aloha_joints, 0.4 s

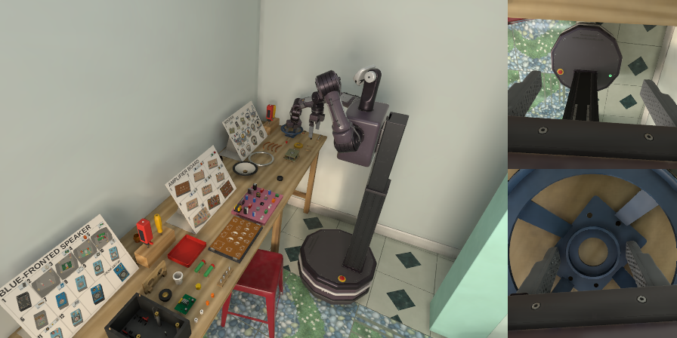R joints 85 40 -125 43 -52 12 -30, 620 -501 817, 17 -17 -97, -73 -68 0, 73. L joints 156 10 -114 122 -41 49 -150, 308 -20 1130, 0 0 -100, 0 -100 0, 110. Torso joints 745. Base. Camera -138 1579 1964, 38 -73 -57, -88 -48 3
[2.727, 0.178, -1.991, 2.137, -0.720, 0.849, -2.614, 1.00, 1.488, 0.695, -2.178, 0.745, -0.902, 0.210, -0.525, 0.66, 0.745, 0.000, 0.000, 0.000]

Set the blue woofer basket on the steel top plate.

[2.728, 0.178, -1.990, 2.138, -0.720, 0.849, -2.614, 1.00, 1.493, 0.700, -2.177, 0.754, -0.905, 0.206, -0.524, 0.44, 0.745, 0.000, 0.000, 0.000]
